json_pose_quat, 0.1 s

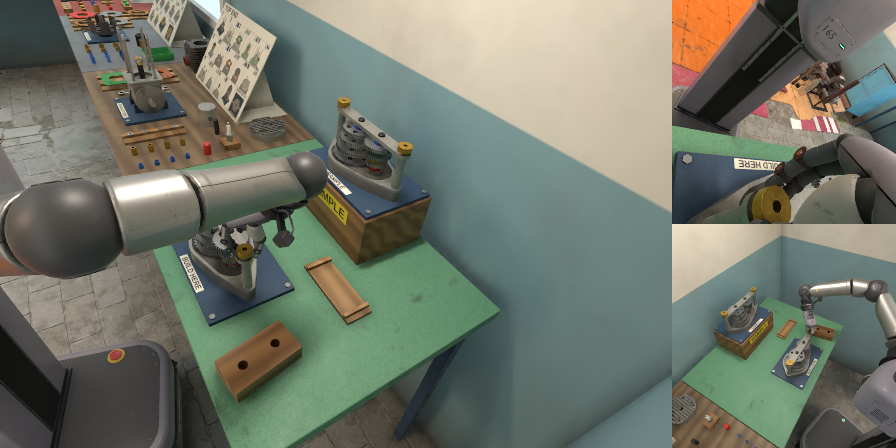R 460 -116 140, 0 0 -100, -86 51 0, 22, tips 13 21 104, 20 55 105, 5 57 105, -8 36 47. Base. Camera 424 -594 636, 29 69 -67, 95 -30 10
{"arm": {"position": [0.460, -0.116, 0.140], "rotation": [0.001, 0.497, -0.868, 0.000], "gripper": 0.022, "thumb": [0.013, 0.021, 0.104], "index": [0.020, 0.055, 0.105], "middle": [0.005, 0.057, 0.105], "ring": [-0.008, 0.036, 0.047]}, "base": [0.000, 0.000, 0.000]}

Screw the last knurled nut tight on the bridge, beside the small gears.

{"arm": {"position": [0.460, -0.115, 0.140], "rotation": [0.001, 0.213, -0.977, -0.001], "gripper": 0.007, "thumb": [0.015, 0.041, 0.098], "index": [0.019, 0.046, 0.102], "middle": [0.005, 0.047, 0.102]}}
